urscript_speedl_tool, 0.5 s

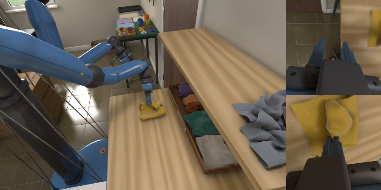R -15 620 660, 4 93 -37, 12 -37 -92, 3. L -90 528 865, 47 88 -2, -4 0 -100, 38. Base. Camera 668, -5 65 76, 100 8 0

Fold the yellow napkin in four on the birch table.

speedl(in_tool([0.000, -0.022, 0.035, -0.07, 0.01, -0.01]), a=5) # right
rq_move(250) # right
speedl(in_tool([0.000, 0.000, 0.000, 0.00, 0.00, 0.00]), a=5) # left
rq_move(151) # left
set_base([0.000, 0.000, 0.000])
